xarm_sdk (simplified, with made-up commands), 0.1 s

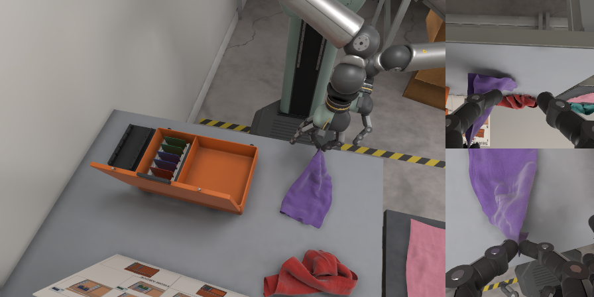R 591 93 147, 17 -6 -98, -21 -98 3, 0, tips 0 -11 144, 23 77 145, 0 7 145, -23 77 145. L 488 176 68, 76 -6 -65, 7 100 -1, 36, tips 0 28 145, 23 -102 129, 0 -26 147, -23 -103 129. Base. Camera 1130 26 896, -51 -23 -83, -29 95 -9
right.set_servo_cartesian([591.1, 92.8, 146.6, 178.4, -10.4, -11.8])
right.set_gripper_position(0)
right.move_thumb(0.0, -10.7, 144.5)
right.move_index(23.0, 77.5, 145.3)
right.move_middle(0.0, 6.5, 144.6)
right.move_ring(-23.0, 76.9, 145.2)
left.set_servo_cartesian([488.1, 176.1, 68.3, -179.2, 49.6, 176.5])
left.set_gripper_position(242)
left.move_thumb(0.0, 27.6, 145.0)
left.move_index(23.0, -102.3, 129.2)
left.move_middle(0.0, -26.1, 146.7)
left.move_ring(-23.0, -102.9, 128.8)
base.move(0.0, 0.0, 0.0)

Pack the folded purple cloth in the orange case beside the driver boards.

right.set_servo_cartesian([591.9, 92.7, 146.7, 178.7, -10.1, -11.9])
right.move_thumb(0.0, -2.4, 141.0)
right.move_index(23.0, 77.4, 145.4)
right.move_middle(0.0, -2.7, 140.2)
right.move_ring(-23.0, 77.0, 145.2)
left.set_servo_cartesian([490.3, 159.7, 71.7, -179.3, 50.7, 177.4])
left.set_gripper_position(243)
left.move_thumb(0.0, 27.7, 144.9)
left.move_ring(-23.0, -103.2, 128.4)
base.move(-0.2, 0.0, 0.0)
